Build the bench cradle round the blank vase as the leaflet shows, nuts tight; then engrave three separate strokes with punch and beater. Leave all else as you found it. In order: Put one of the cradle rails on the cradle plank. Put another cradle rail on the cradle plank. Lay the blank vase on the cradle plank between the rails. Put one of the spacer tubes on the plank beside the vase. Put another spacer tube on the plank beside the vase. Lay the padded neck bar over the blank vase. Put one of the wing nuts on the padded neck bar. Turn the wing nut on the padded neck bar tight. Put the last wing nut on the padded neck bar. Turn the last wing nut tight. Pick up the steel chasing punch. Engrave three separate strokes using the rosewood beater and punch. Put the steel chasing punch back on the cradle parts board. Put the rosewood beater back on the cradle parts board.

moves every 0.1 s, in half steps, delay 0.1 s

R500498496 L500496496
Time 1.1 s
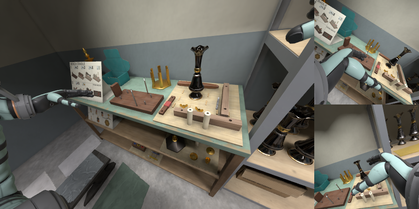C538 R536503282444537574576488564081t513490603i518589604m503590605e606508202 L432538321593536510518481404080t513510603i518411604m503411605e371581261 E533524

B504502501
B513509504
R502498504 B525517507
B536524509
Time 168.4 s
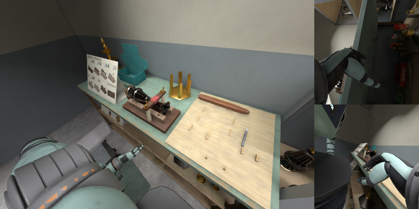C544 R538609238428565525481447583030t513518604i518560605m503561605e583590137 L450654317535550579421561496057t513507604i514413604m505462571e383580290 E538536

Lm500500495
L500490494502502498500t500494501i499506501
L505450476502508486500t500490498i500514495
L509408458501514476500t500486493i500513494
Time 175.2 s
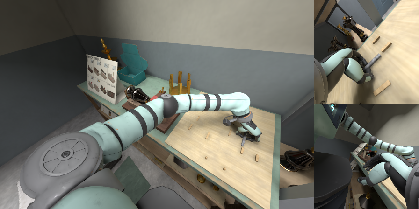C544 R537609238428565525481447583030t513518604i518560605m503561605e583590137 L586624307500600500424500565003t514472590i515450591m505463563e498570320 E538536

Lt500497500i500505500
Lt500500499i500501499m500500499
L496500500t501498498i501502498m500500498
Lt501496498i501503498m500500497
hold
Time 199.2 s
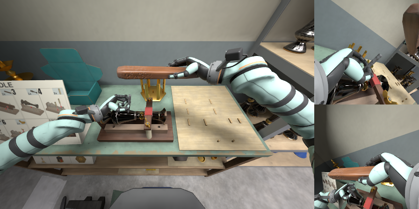C549 R509544325404528491490497599028t511519604i516559606m503560605e612565273 L473578321598519498498501400000t515470590i516454591m505462553e372577253 E500538

R492496498 L490484500498500504500
R494498498502500502500 L478492499498500506500
R494498498502498502500 L482500499
R496496496 L492504498
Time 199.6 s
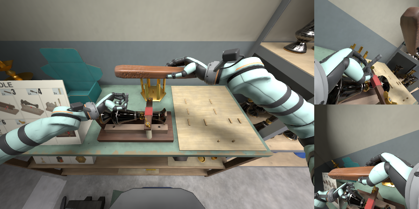C549 R507544325404527491490496599028t512518604i516559606m503560605e611566274 L470576321597523498498500400000t514470590i516454591m505462553e370572252 E500538

R498496498500500502500 L496506498
L498506496
hold
L500502498
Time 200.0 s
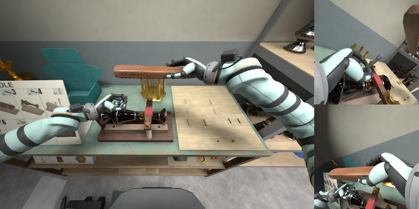C549 R507544325404526491489496599028t512518604i516559606m503560605e610567275 L469577321597522498497501400000t515470590i516454591m505462553e369570252 E500538

hold
hold
hold
hold
R498494498
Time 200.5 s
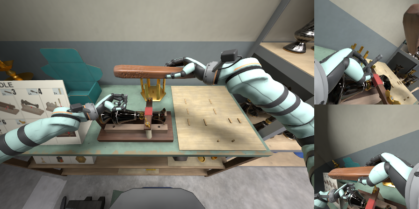C549 R507544325404526491489496599028t512518604i516559606m503560605e610567275 L469577321597523498497501400000t515470590i516454591m505462553e369570252 E500538

hold
hold
hold
R462632502
R434724501
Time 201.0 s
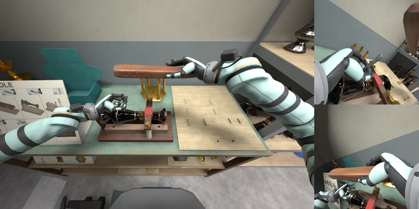C549 R507544325404526491489496599028t512518604i516559606m503560605e610566275 L469577321597523498497501400000t515470590i516454591m505462553e369570252 E500538

R486540497
R548326496
R546334492
R516434489
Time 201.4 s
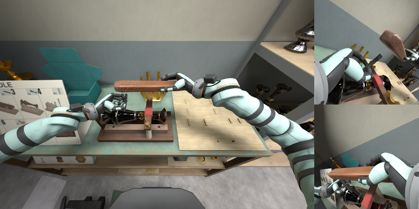C549 R505552326404526491490496599028t512518604i516559606m503560605e609572274 L469577321597523498497500400000t515470590i516454591m505462553e369570252 E500538

hold
R500496502
hold
R498496498 L500500498
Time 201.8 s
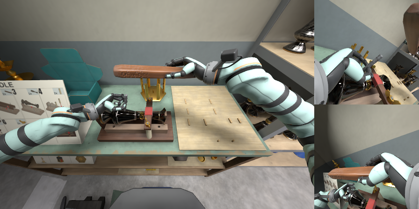C549 R507544325404526491489496599028t512518604i516559606m503560605e611566275 L469577321597522498497501400000t515470590i516454591m505462553e369570252 E500538

R496496496502502502500 L502492498
R494496498 L502482498498500500500
R494498498502500504500 L490484498492498504500
R496498496504502504500 L478494499488496509500
